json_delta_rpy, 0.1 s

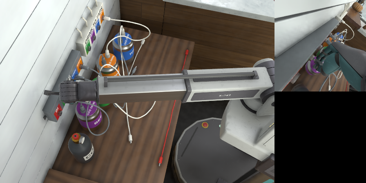R 734 427 1066, 7 22 -97, 42 -89 -17, 12, tips 14 33 121, 24 61 123, 6 60 123, -8 28 64, -17 31 56. Base. Camera 194 771 2155, 26 -42 -87, -85 -53 0

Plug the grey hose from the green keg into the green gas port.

{"arm": {"position": {"x": 0.5, "y": 0.0, "z": 0.5}, "rotation": {"roll": 0.1, "pitch": -0.2, "yaw": 0.0}, "grip": 0.00, "thumb": {"thumb_x": 0.2, "thumb_y": 1.0, "thumb_z": -0.1}, "index": {"index_x": -0.6, "index_y": -1.2, "index_z": -0.3}, "middle": {"middle_x": -0.2, "middle_y": -1.6, "middle_z": -1.2}}}
